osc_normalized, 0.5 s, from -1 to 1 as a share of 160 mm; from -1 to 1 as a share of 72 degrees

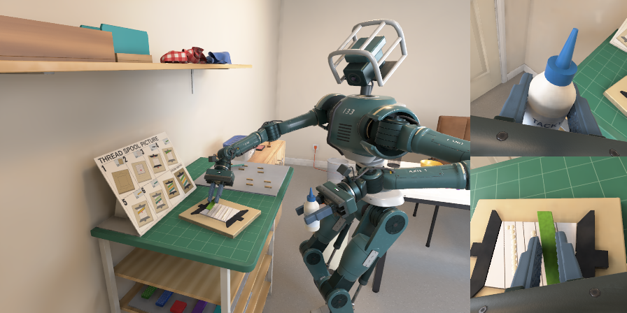R 641 91 63, 31 70 -65, 92 -40 0, 18. L 405 427 172, 91 14 -39, 15 -99 0, 38. Base. Camera 659 1065 550, -10 -95 -31, -99 11 0

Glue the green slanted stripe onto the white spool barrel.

[0.008, -0.015, -0.132, -0.007, -0.002, 0.000, 1.00, 0.000, 0.000, 0.000, 0.000, 0.000, 0.000, 0.48, 0.000, 0.000, 0.000]
